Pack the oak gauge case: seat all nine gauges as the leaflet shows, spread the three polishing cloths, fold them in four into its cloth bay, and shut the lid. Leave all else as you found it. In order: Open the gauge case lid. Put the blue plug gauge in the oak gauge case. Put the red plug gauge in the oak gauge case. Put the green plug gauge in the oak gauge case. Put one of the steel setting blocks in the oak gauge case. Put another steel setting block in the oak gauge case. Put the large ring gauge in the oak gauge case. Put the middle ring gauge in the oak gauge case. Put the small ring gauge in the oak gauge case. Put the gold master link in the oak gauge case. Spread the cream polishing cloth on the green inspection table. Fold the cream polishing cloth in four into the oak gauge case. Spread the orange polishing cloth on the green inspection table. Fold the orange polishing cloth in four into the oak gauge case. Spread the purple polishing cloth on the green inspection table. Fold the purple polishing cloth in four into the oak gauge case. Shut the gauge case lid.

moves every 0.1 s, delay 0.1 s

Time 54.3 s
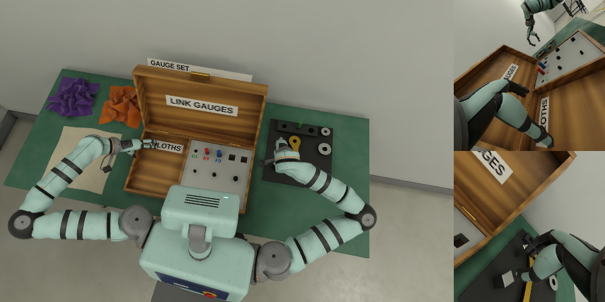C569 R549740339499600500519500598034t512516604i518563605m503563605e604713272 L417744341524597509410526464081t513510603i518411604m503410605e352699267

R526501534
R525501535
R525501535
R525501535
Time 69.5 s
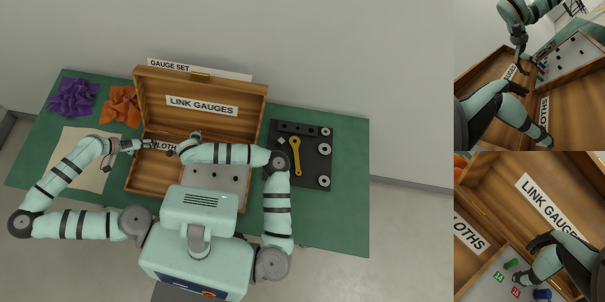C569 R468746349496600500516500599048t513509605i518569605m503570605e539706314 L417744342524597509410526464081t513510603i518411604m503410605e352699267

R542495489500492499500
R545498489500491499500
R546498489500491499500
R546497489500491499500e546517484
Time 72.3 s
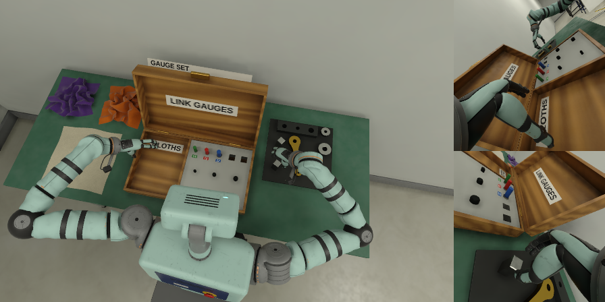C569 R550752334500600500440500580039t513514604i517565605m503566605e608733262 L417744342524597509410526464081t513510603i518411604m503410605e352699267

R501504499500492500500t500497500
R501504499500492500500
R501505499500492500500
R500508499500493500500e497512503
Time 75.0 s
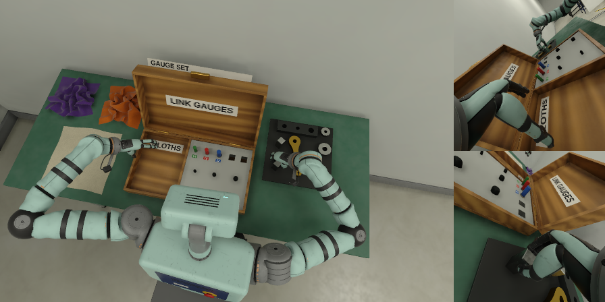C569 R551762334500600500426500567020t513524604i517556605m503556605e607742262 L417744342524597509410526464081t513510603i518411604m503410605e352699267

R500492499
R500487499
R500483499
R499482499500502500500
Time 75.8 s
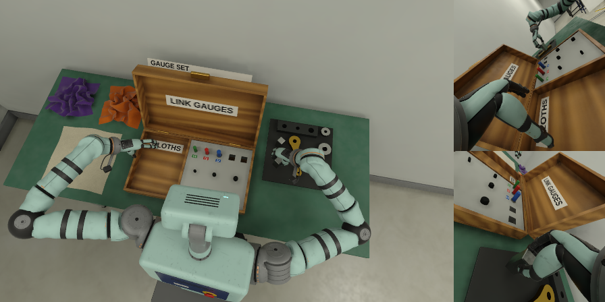C569 R550751334500600499433501574020t513523604i517556605m503556605e608734264 L417744342524597509410526464081t513510603i518411604m503410605e352699267

R486486502501515501500
R482491502500516501500
R480495502500516500500
R480497503500516500500
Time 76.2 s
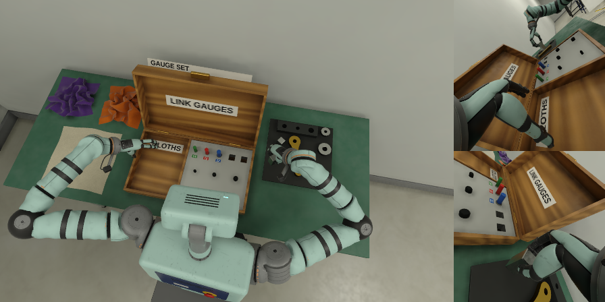C569 R543746335500600500451500587020t513523604i517556605m503556605e607728267 L417744342524597509410526464081t513510603i518411604m503410605e352699267

R480497503500515500500
R480496502501515500500
R479497502500516500500
R479497502500516501500
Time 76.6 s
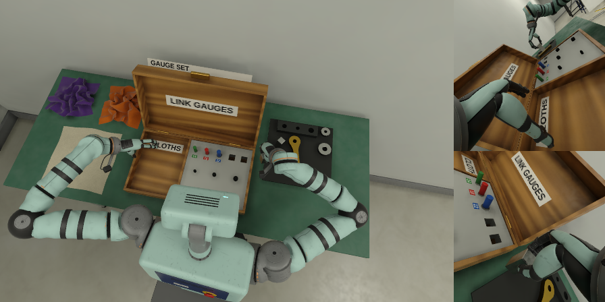C569 R534746337501600500473500596020t513523604i517556605m503556605e603724276 L417744342524597509410526464081t513510603i518411604m503410605e352699267

R480496502500516501500
R480496502500516500500
R479497503501516500500e480488525
R479499503501516500500
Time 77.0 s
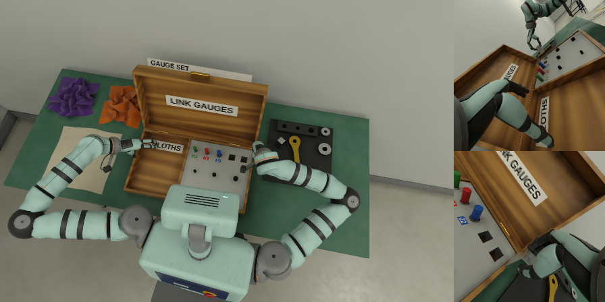C569 R525745338500600500498500600020t513523604i517556605m503556605e595717287 L417744342524597509410526464081t513510603i518411604m503410605e352699267

R479500503500515500500
R484503502500511500500
R490507500500507500500
R496507499
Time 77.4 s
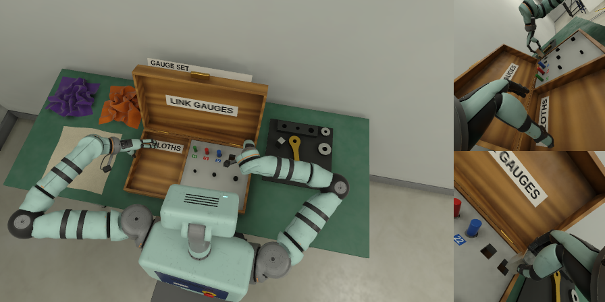C569 R517748340501600499517500598020t513523604i517556605m503556605e586711296 L417744342524597509410526464081t513510603i518411604m503410605e352699267

R500504498
R500501498
hold
R500498499
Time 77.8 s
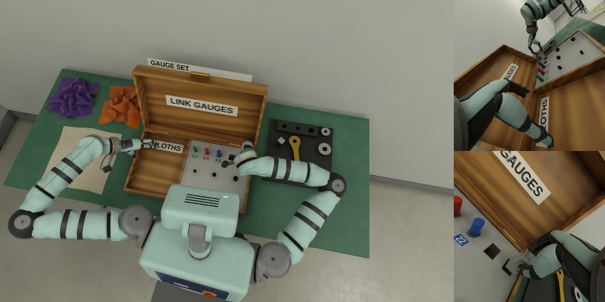C569 R516750340500600499519500598020t513523604i517556605m503556605e584712297 L417744342524597509410526464081t513510603i518411604m503410605e352699267

hold
hold
R501499498500500501500
R501500498
R500501498500499501500
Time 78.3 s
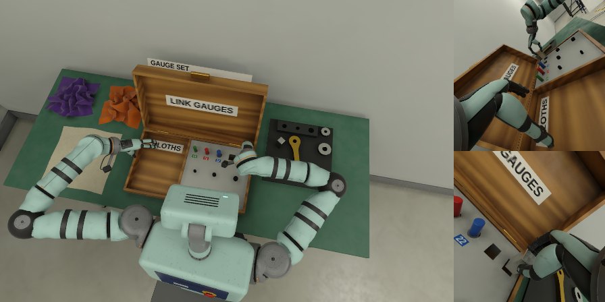C569 R516750340500600499519501598020t513523604i517556605m503556605e584712297 L417744342524597509410526464081t513510603i518411604m503410605e352699267

R500501498499499501500
R500500498499499501500
R500499498
hold
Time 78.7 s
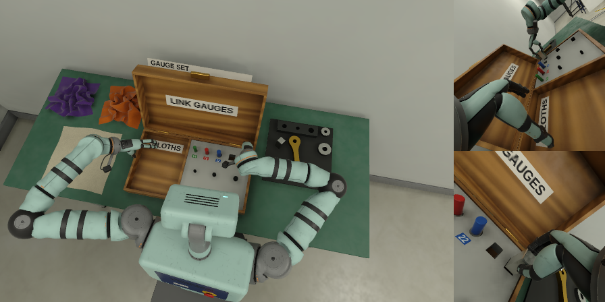C569 R516752340499600498517502598020t513523604i517556605m503556605e585714297 L417744342524597509410526464081t513510603i518411604m503410605e352699267

hold
R501499499
R501501499
R501502499
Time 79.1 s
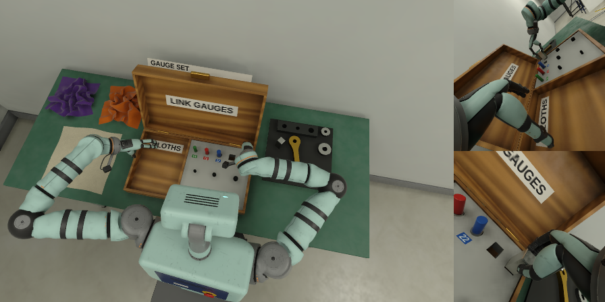C569 R516752340499600498517502598020t513523604i517556605m503556605e585714297 L417744342524597509410526464081t513510603i518411604m503410605e352699267

R501502499
R501501498
R501500498
hold
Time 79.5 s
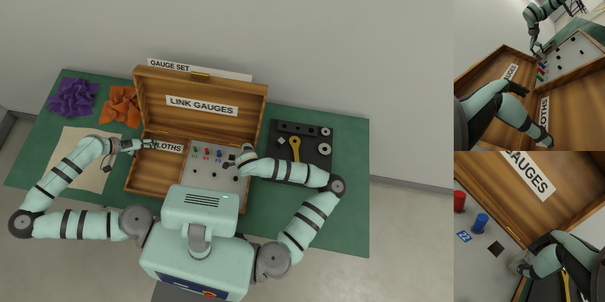C569 R516754340499600498517502598020t513523604i517556605m503556605e585715297 L417744342524597509410526464081t513510603i518411604m503410605e352699267

hold
hold
R500499499
R500500499
R500502498
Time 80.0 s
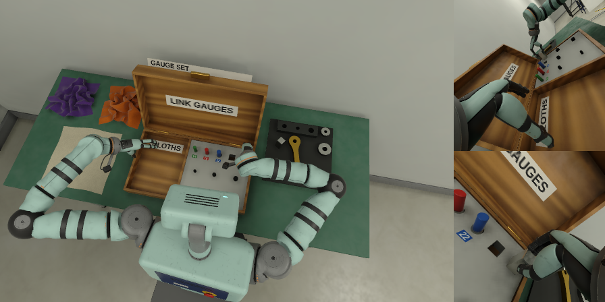C569 R516754340499600498517502598020t513523604i517556605m503556605e585715297 L417744342524597509410526464081t513510603i518411604m503410605e352699267

R501503498
R501505499
R501506498
R500506498
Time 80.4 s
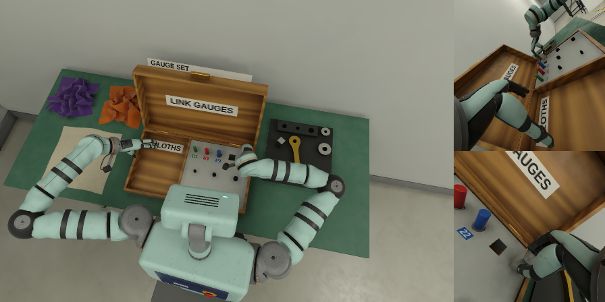C569 R516757340499600498517502598020t512523604i517556605m503556605e585717297 L417744342524597509410526464081t513510603i518411604m503410605e352699267

R500506499
R501505499
R501503498
R500501498
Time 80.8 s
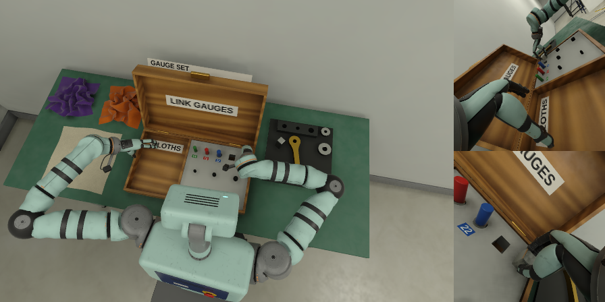C569 R516760340499600498517502598020t512523604i517556605m503556605e585720298 L417744342524597509410526464081t513510603i518411604m503410605e352699267

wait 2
R501499499t501514495i500490497m501495498
Rt500505499i500497499m500498499
R500498499t500499500i500501500m500501500
Rt500499500i500502500m500502500e499506501
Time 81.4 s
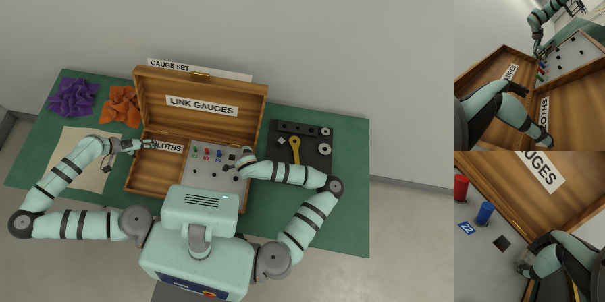C569 R516761340499600498517502598021t512523604i517556605m503556605e585720298 L417744342524597509410526464081t513510603i518411604m503410605e352699267

Rt500499500i500502500m500502500
Rt500498500i500502500m500503500
Rt500494500i500505500m500506500
Rt501490500i500509500m500509500
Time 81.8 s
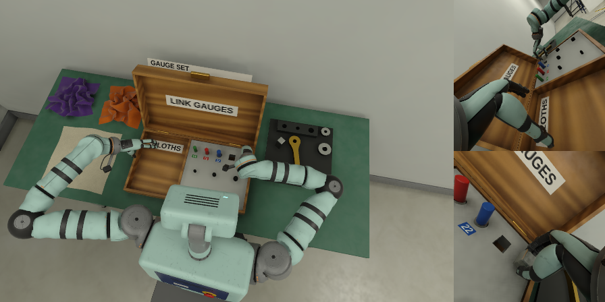C569 R516761340498600498517502598026t512520604i517558605m503558605e585721298 L417744342524597509410526464081t513510603i518411604m503410605e352699267

hold
hold
R501497498t500498500m500502500
R501492498i500501500
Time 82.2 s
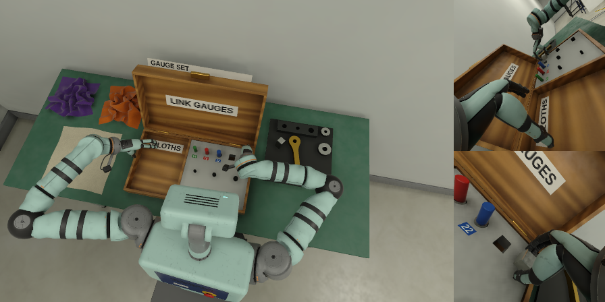C569 R516761340499600498517502598043t513511604i517566605m503567605e585721298 L417744342524597509410526464081t513510603i518411604m503410605e352699267

R501486499
R501478499
R503473498500499500500
R511476498501495500500
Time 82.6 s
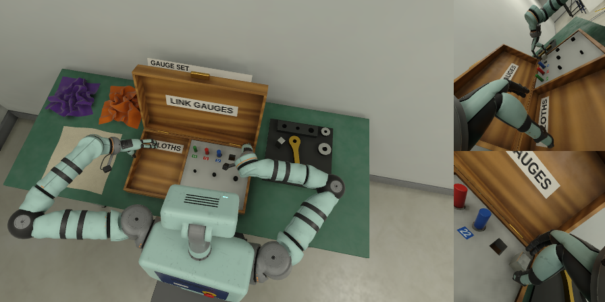C569 R516755340499600498517502598044t513511604i517567605m503567605e585717297 L417744342524597509410526464081t513510603i518411604m503410605e352699267

R519482498501491500500
R527489498500488500500
R531495498500485500500
R533497498501484500500
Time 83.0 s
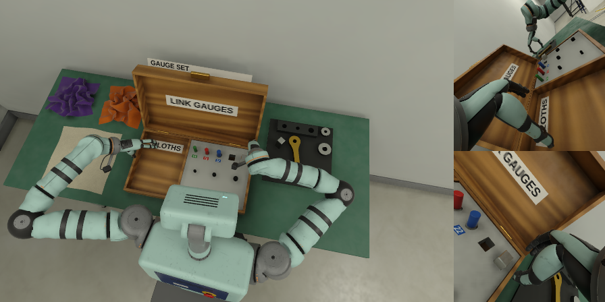C569 R524748339499600499505501600044t513511604i517567605m503568605e593716290 L417744342524597509410526464081t513510603i518411604m503410605e352699267

R533497497501485499500
R532497497501485499500e518515471
R531497499500485499500
R528498504500485499500
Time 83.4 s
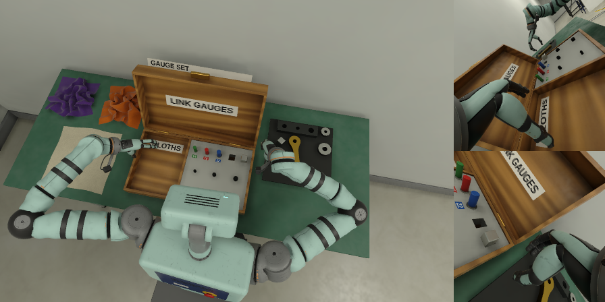C569 R538747339499600500481500598044t513511604i517567605m503568605e603723276 L417744342524597509410526464081t513510603i518411604m503410605e352699267

R525498509501485500500
R519500516500485500500
R514501522500484499500
R512501525500484499500
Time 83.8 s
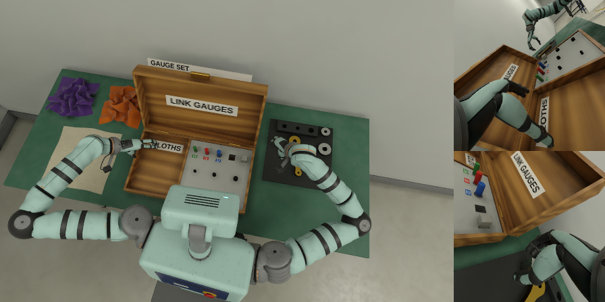C569 R549747343499600500459500591044t513511604i517567605m503568605e605728271 L417744341524597509410526464081t513510603i518411604m503410605e352699267

R512501526501485500500
R512502524501486500500
R511505521501487499500
R507509514501491499500
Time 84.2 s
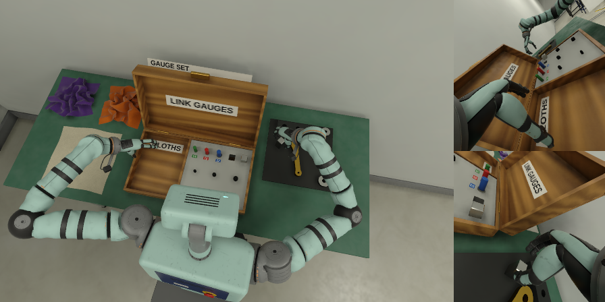C569 R554748355499600499439500579044t513511604i517567605m503568605e601732278 L417744342524597509410526464081t513510603i518411604m503410605e352699267

R504512507500496500500
R502510502500499500500
R501506499
R500502498
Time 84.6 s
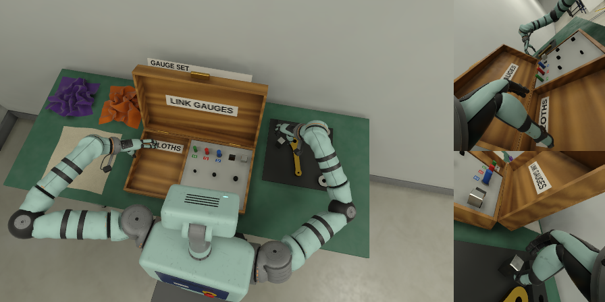C569 R556753359500600499432500573044t513511604i517567605m503568605e599736281 L417744342524597509410526464081t513510603i518411604m503410605e352699267

hold
hold
R500502499
R500505498
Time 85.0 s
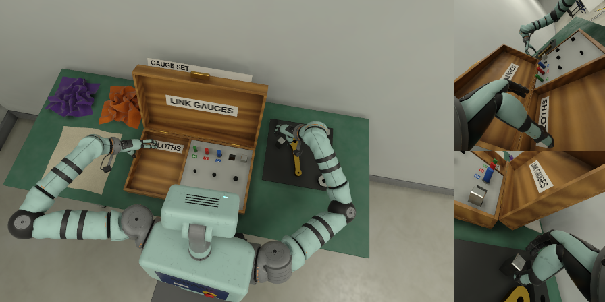C569 R556754359500600500432500573044t513511604i517567605m503568605e599736281 L417744342524597509410526464081t513510603i518411604m503410605e352699267

R499508498
R499511498
R499512497
R500510497
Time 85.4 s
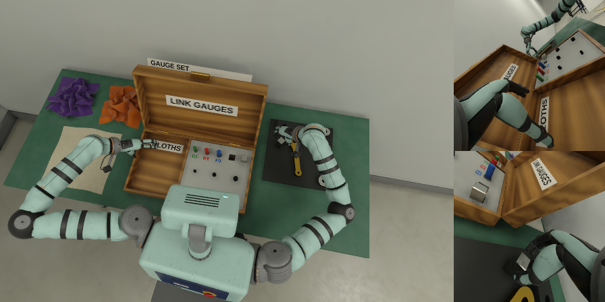C569 R556758359500600500432500573044t513511604i517567605m503568605e599739280 L417744342524597509410526464081t513510603i518411604m503410605e352699267

R500506498
R500502499
hold
hold
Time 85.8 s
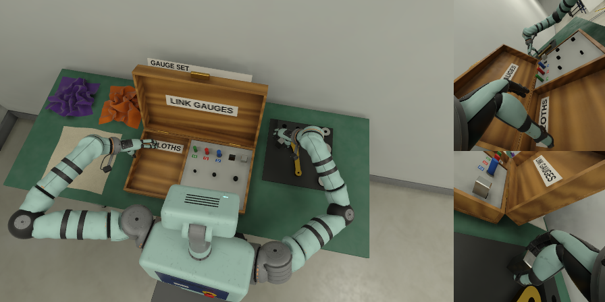C569 R556762359500600500432500573044t513511604i517567605m503568605e599741279 L417744342524597509410526464081t513510603i518411604m503410605e352699267

hold
Rt500506500i500495500m500495500
Rt500512500i500489500m500489500
Rt500512500i500488500m500488500
Rt500511500i500490500m500490500
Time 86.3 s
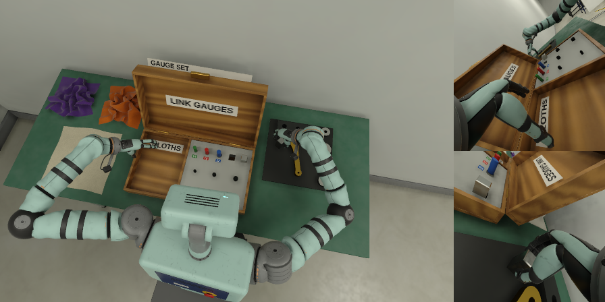C569 R556762359500600500432500573031t513517604i517560605m503561605e599741279 L417744342524597509410526464081t513510603i518411604m503410605e352699267

Rt500503500i500498500m501500500
Rt501509498i500495499m500499499
Rt502516494i500490496m500497497
Rt502517494i500488496m500494498
